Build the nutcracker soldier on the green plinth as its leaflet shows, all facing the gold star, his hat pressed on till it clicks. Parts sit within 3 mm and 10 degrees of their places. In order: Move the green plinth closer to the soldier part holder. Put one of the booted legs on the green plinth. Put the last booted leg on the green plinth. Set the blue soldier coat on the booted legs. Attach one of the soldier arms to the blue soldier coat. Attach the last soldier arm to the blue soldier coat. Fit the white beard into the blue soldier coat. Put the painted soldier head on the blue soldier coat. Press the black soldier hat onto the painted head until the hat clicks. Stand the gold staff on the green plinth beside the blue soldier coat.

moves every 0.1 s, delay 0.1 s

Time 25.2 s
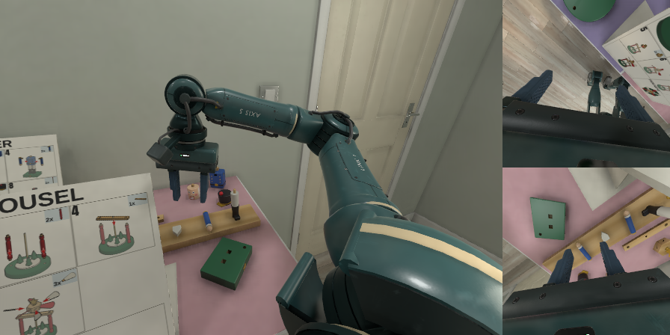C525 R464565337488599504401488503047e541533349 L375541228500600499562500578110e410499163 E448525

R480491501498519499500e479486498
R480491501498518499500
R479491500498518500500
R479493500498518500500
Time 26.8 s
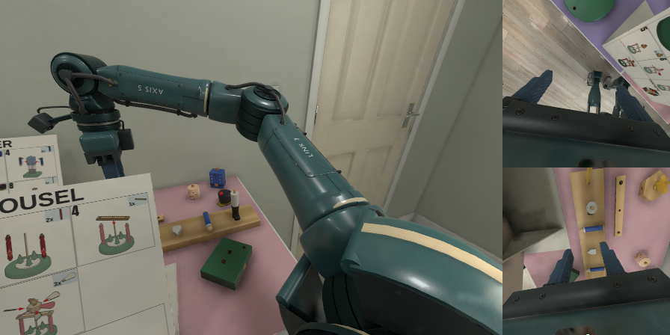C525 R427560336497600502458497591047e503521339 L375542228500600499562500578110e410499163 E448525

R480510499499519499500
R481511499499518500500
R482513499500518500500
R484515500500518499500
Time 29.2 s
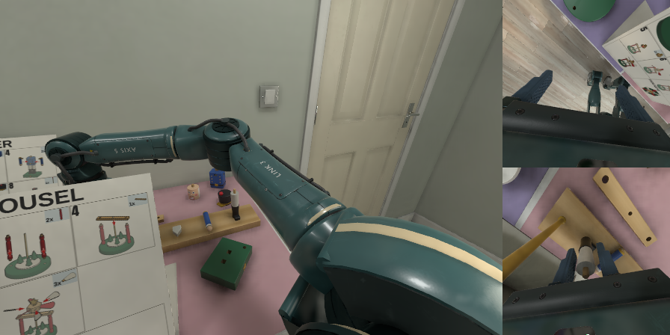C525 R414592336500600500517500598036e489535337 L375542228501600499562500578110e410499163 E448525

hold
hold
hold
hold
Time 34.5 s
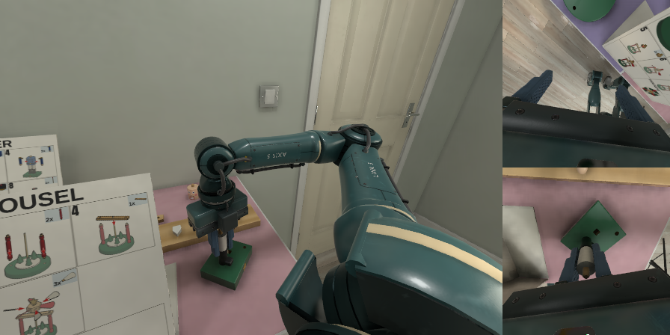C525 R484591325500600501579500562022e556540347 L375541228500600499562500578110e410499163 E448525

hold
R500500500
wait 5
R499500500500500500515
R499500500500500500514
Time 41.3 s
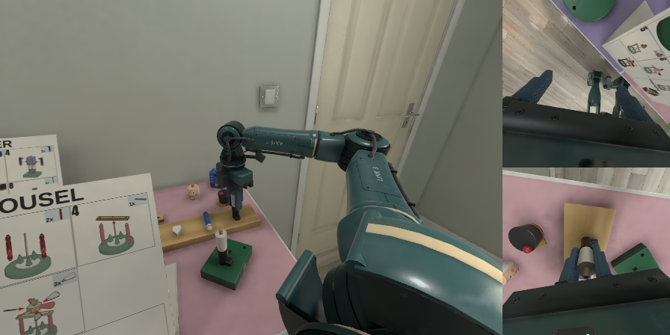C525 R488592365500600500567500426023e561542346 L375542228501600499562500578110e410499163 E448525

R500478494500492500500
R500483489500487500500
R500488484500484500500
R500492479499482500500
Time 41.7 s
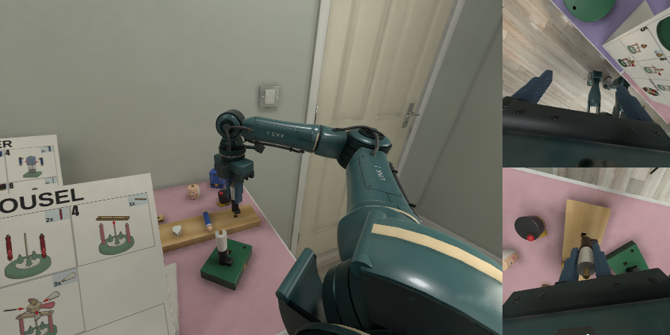C525 R488583362500600501576501435023e561541346 L375542228501600499562500578110e410499163 E448525

R500494474499482500500
R500493472500482500500
R500492472500481500500
R500492473499481500500e499495499
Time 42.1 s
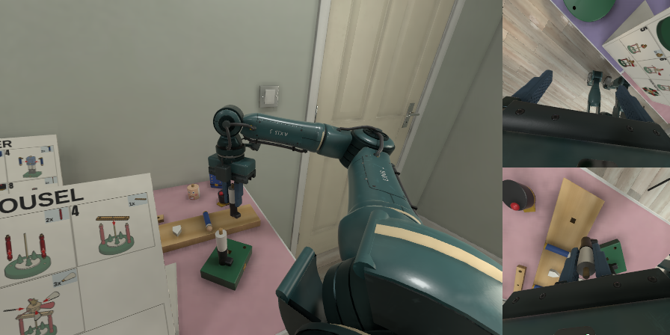C525 R488580351500600501591500458023e562541345 L375542228501600499562500578110e410499163 E448525

R499493473499481500500e499493499
R499494473500482500500
R499497475500483500500
R499502479499484500500
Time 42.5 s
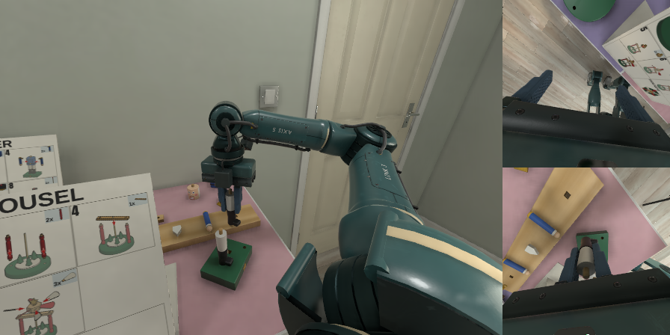C525 R488577340500600501599500484023e561539345 L375541228501600499562500578110e410499163 E448525

R499510485499488500500
R500515491500493500500
R500511496500497500500
hold
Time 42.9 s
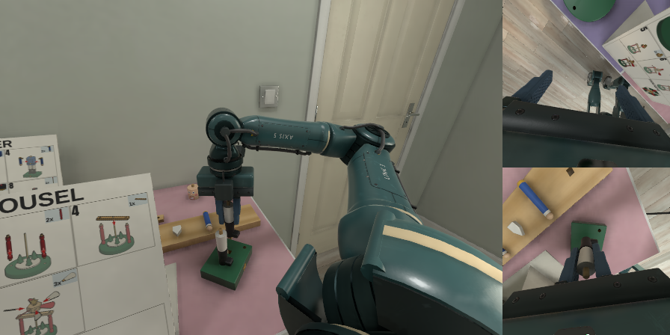C525 R488582334500600500600500500023e561540345 L375541228500600499562500578110e410499163 E448525

hold
hold
R500501499
R499503498
R499505498
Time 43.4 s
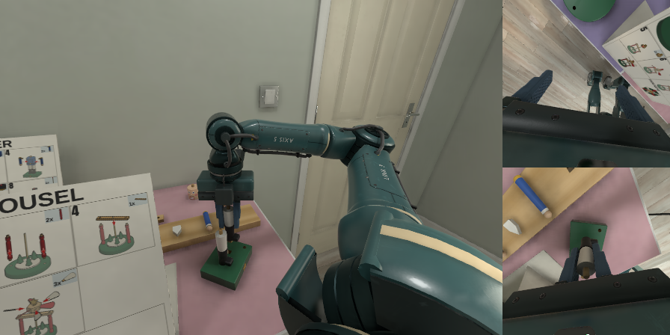C525 R488583334500600500600500500023e561540345 L375541228500600499562500578110e410499163 E448525

R499505498
R499505497
R499505497
R499505498500501500500
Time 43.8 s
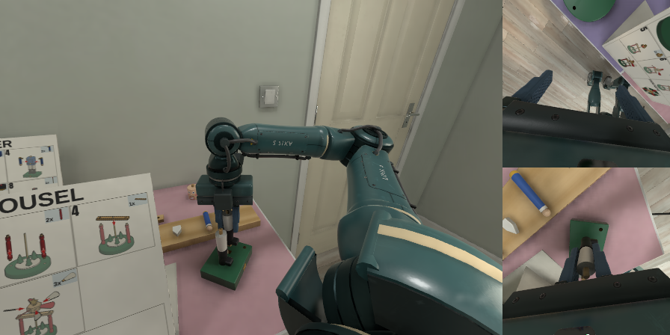C525 R487585333500600500600500500023e561540346 L375541228501600499562500578110e410499163 E448525

R500505498
R500505498
R499505498
R499506498
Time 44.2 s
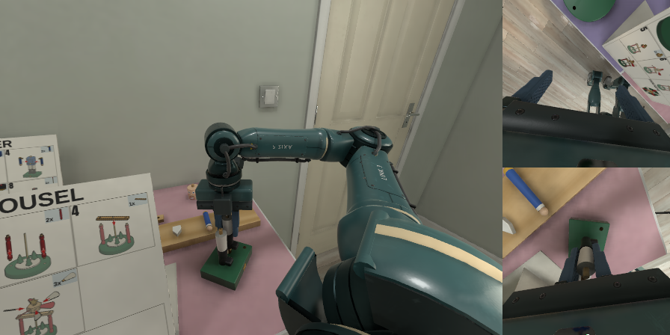C525 R487587332500600500600500499023e560541346 L375541228500600499562500578110e410499163 E448525

R500506499
R500506500
R500506500
R500505500
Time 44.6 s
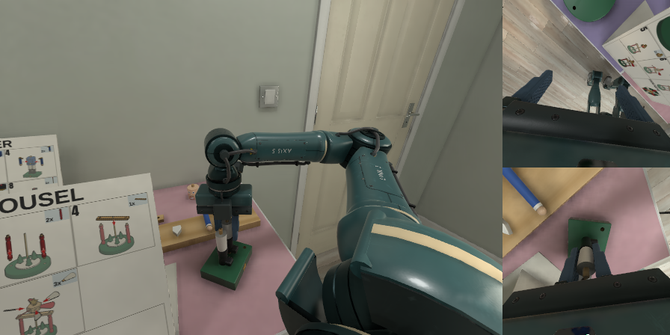C525 R487590332500600500600500499023e560541346 L375541228501600499562500578110e410499163 E448525

R500505500
R500505500
R500504500
hold
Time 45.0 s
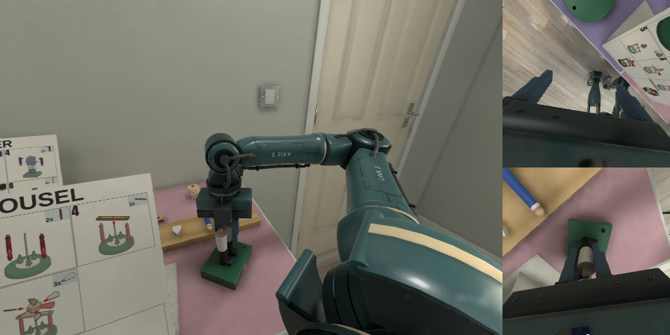C525 R487591332500600501600500499023e560542346 L375541228500600499562500578110e410499163 E448525

hold
R500500500
hold
hold
hold
R500500500500500500515
R500500500500500500513
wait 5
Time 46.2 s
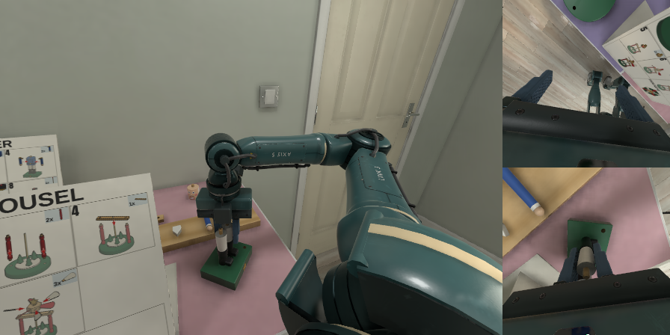C525 R487591332500600500600500499034e561542346 L375541228500600499562500578110e410499163 E448525

hold
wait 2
R500487500
R500474500
R499465503501502500500
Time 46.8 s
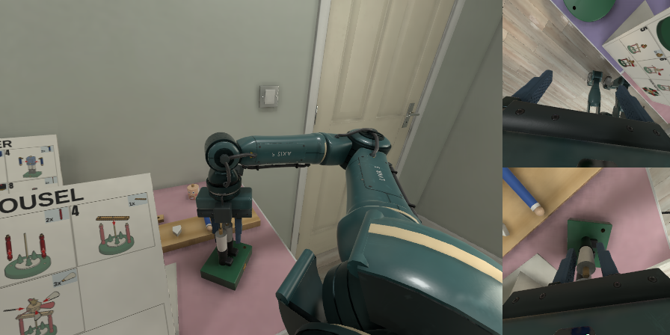C525 R487588332500600500600500499036e560541346 L375541228500600499562500578110e410499163 E448525

R498464507500505501530
R497471514500509502500
R496481521500512503500
R495490528500516504500
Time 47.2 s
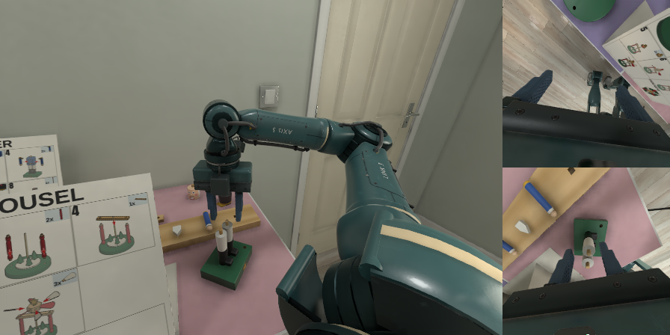C525 R486574336498600501599502490054e560538346 L375541228500600499562500578110e410499163 E448525

R494496532500518505500
R494501533500518505500
R494503533499518505500
R495503533499519505500
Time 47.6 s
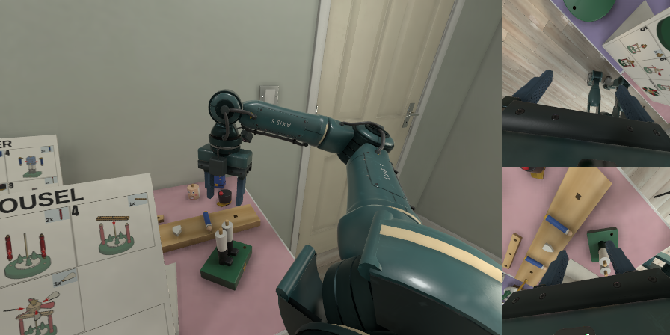C525 R483573349491600501593509465066e561540346 L375541228500600499562500578110e410499163 E448525

R495503534499519505500
R495504533499518505500e500500500
R495504534498518505500e499498500
R496502533498519505500
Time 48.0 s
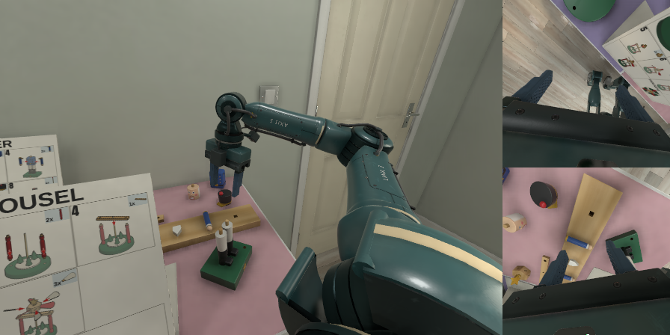C525 R481574363484599502579514440066e561540346 L375541228500600499562500578110e410499163 E448525

R496502534498519505500
R496503534497518505500
R496503534497518506500
R496502533497518506500
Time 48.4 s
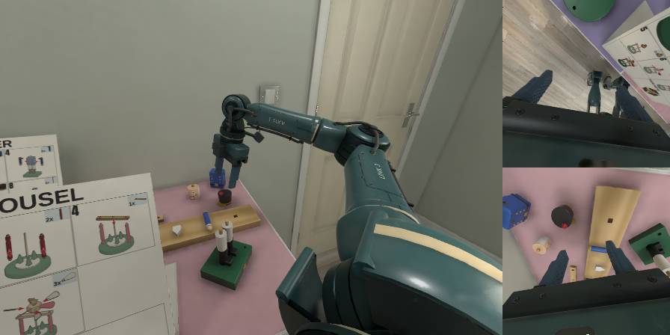C525 R480575378478597502559516421066e558540347 L375541228500600499562500578110e410499163 E448525

R496502533497518505500
R495502533496518505500
R495502533496518505500
R495503534496518505500
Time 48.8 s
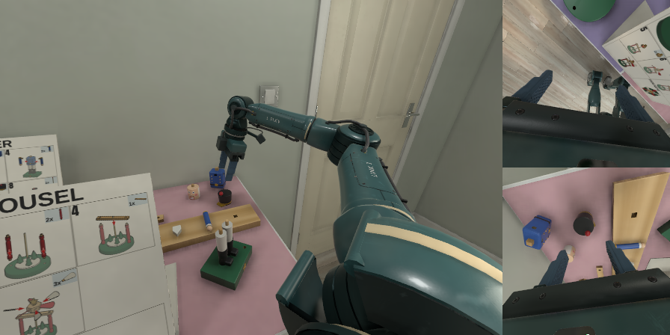C525 R478576392471596504534514407066e553539348 L375541228500600499562500578110e410499163 E448525

R494504534496518506500
R494505533496517506500
R494505532495517505500
R493507531495517505500
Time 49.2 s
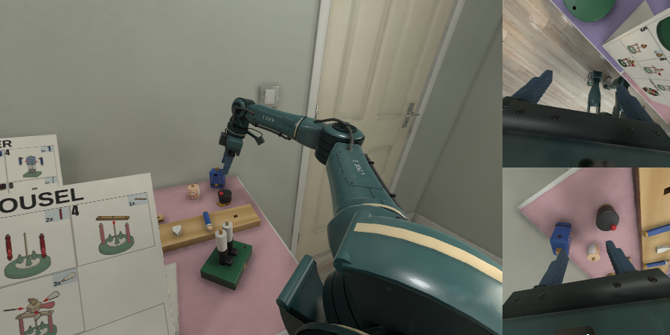C525 R475578406464593505508509401066e544539350 L375541228500600499562500578110e410499163 E448525

R492509528495516505500
R493510523496514504500
R494509517497511503500
R496506509498506502500
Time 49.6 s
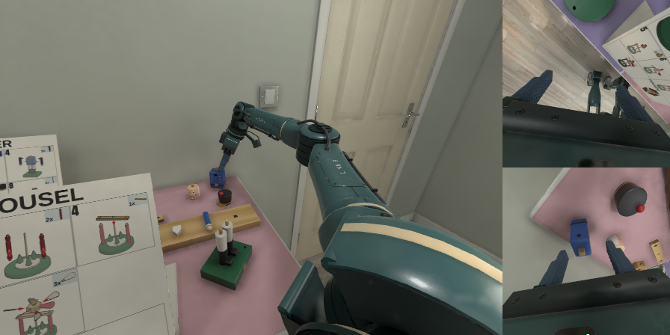C525 R472582417460591506486501401066e534541351 L375541228500600499562500578110e410499163 E448525

hold
hold
hold
R495509502501499500500
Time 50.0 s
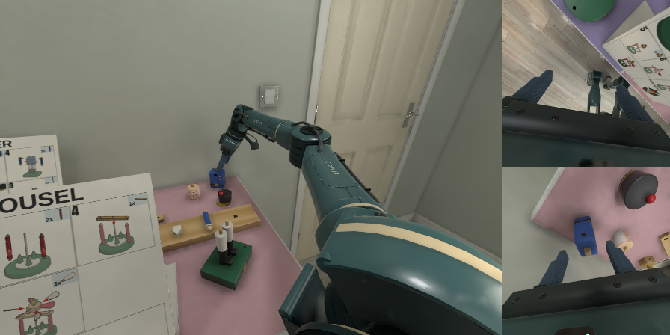C525 R471583419459591507482499402066e533541351 L375541228500600499562500578110e410499163 E448525

R490519503502499501500
R487526502
R488526502500500500486
R488523502
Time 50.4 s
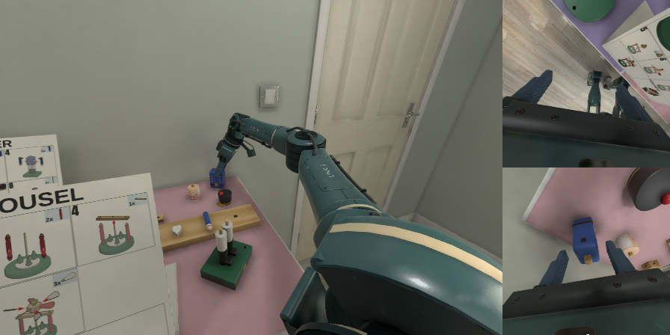C525 R466592420458590507483500401064e529545352 L375541228500600499562500578110e410499163 E448525

R491519502
R495511501
hold
hold
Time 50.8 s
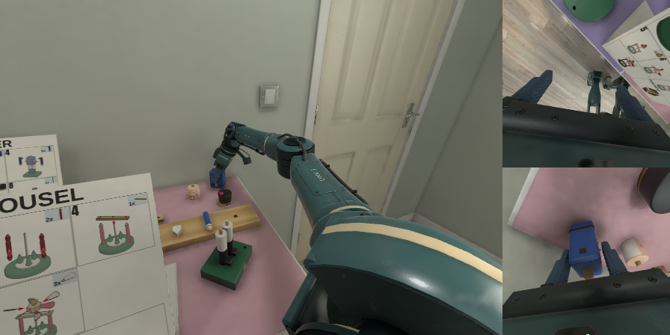C525 R464598420458591507483500401052e526548352 L375541228500600499562500578110e410499163 E448525

R500500500500500500460
R500500500500500500460
R500500500500500500460
R500500500500500500460
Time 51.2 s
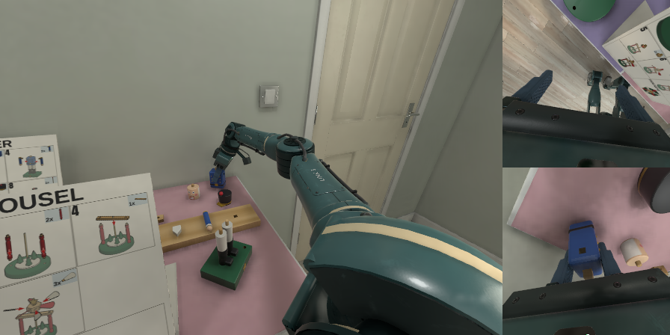C525 R464598420458591507483500401040e526548352 L375541228500600499562500578110e410499163 E448525

hold
hold
R501489498501498500500
R501478494501496500500
R502469485500491499500e509481499
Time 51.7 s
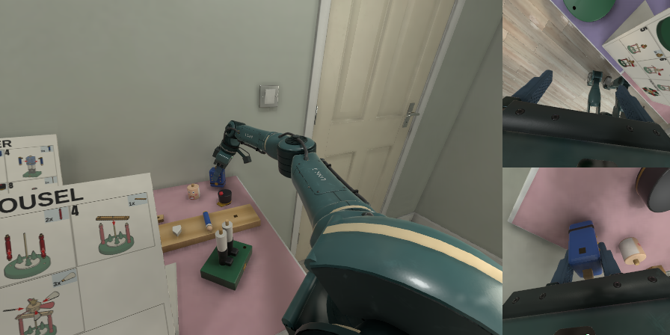C525 R464593419458590507486501401040e528546352 L375541228501600499562500578110e410499163 E448525

R503466476499485498500e513481497
R505467467499482498500
R507472462500482498500
R507476458500481498500
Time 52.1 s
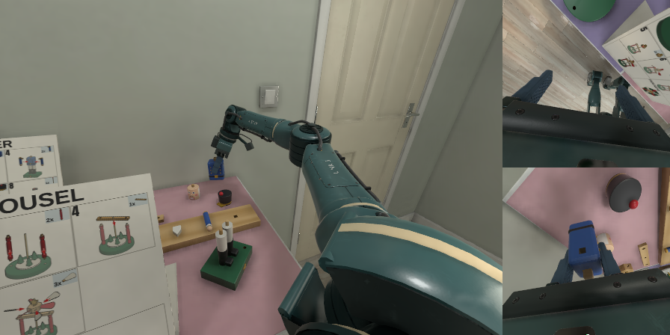C525 R466580406460592497510501400040e536539351 L375542228501600499562500578110e410499163 E448525

R508479456499481499500
R509482454499481499500
R510485452499481499500
R509487452499481499500
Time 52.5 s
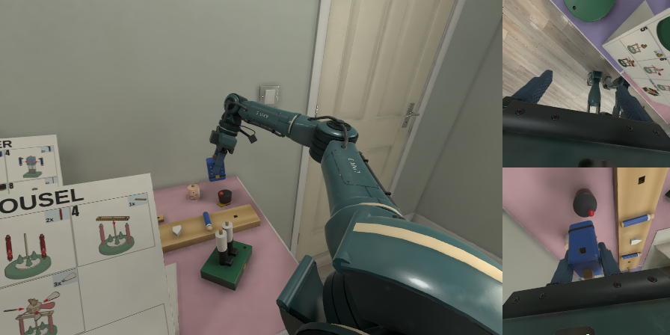C525 R470573387464592487537501407040e548538349 L375542228501600499562500578110e410499163 E448525

R510488452499481500500
R510489452499481500500
R511490452499481500500
R511490452498481500500
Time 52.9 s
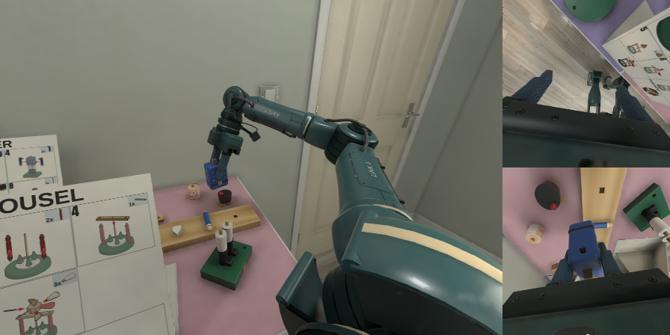C525 R474568367469593478561501421040e556540347 L375542228501600499562500578110e410499163 E448525

R511489452498481500500
R511489453498481501500
R512488453498481501500e509498496
R512486453498481501500
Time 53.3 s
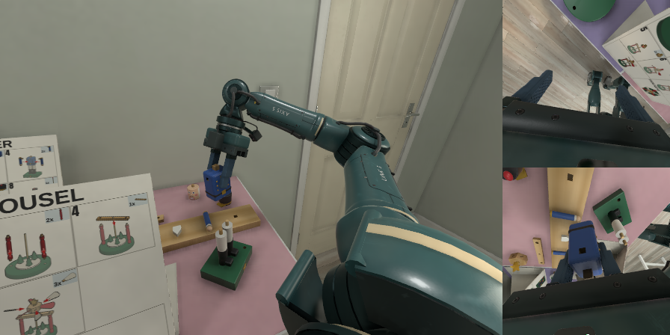C525 R479564347476592468580500440040e560540346 L375542228501600499562500578110e410499163 E448525

R512485455498481501500
R511487461498483501500
R510490468498486501500
R506498478498490501500
